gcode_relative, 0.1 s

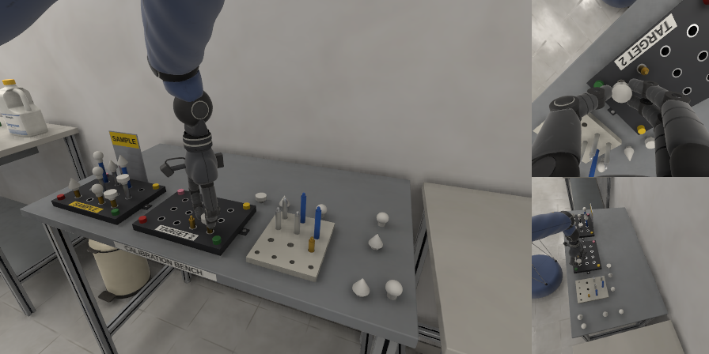R 560 -424 71, 0 0 -100, 65 76 1, 24, tips 0 -24 177, 15 23 178, -15 22 178. Base. Camera 101 -799 462, 81 38 -45, 42 -91 -2

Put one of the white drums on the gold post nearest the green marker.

G91 G1 X0.0 Y0.0 Z0.0 A0.0 B0.0 C0.0 S29.2
M100 (thumb) 0.0 -3.0 0.2
M100 (index) 0.0 2.8 0.1
M100 (middle) 0.0 3.4 0.1
